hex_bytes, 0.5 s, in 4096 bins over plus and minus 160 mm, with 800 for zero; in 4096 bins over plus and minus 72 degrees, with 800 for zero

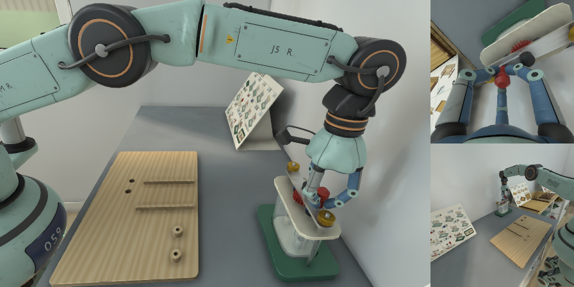R 218 307 335, 2 100 -2, 83 0 56, 11, tips 0 -13 145, 12 7 145, -12 6 146. Base. Camera 492, 2 49 87, 100 -4 0

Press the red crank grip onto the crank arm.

800800800800800800DF38006D488B9648CE8E16988CD8E9800800800
